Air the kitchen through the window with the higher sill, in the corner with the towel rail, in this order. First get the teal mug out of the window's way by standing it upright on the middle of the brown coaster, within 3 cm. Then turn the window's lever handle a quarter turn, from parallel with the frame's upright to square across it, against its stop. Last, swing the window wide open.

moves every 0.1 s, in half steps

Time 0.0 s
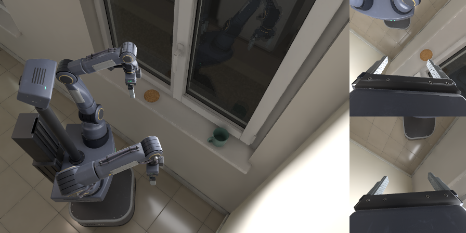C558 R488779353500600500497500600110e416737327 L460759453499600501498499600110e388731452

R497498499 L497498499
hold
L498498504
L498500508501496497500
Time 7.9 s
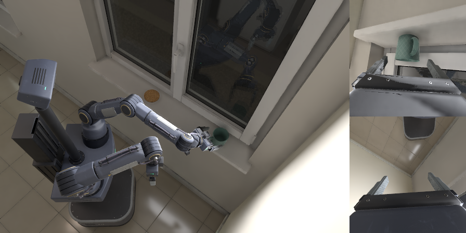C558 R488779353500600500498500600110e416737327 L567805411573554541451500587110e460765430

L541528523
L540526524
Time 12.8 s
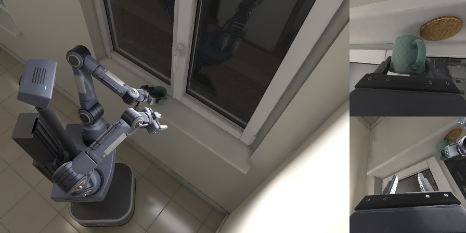C558 R497767412552574543451485586056e414735330 L493805482567555550440500580085e393736481

R502486547508490483500 L428498566500496500500
R501492523503494491500 L443498552
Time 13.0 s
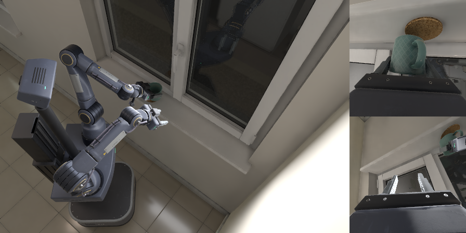C558 R498766416554570546447486584056e415735330 L486805489566555551439500579085e384739485

R500496507502498496500 L456498538500498500500
L475498521
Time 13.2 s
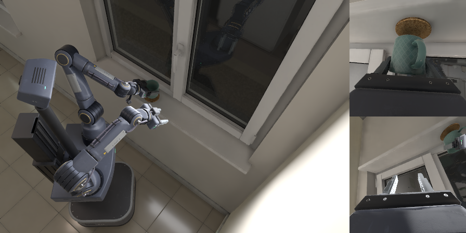C558 R498766417554570547447486583056e415735331 L482805492566555551438500579085e377741486

hold
hold
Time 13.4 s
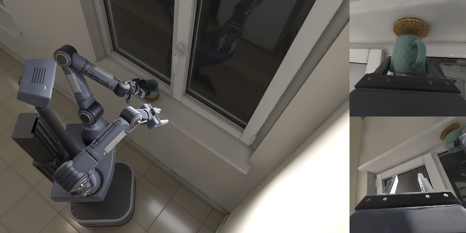C558 R498766417555569547447485583056e415735331 L482805493566555551438500579085e376741486

R499500498
hold
hold
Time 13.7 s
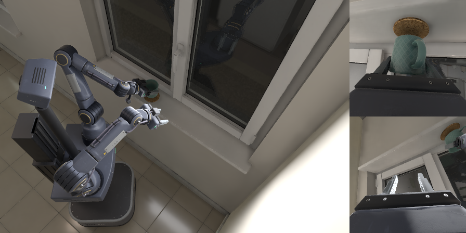C558 R498766417555569547447485583056e415735331 L482805492566555551438500579085e376741486

R496498498 L499496496
hold
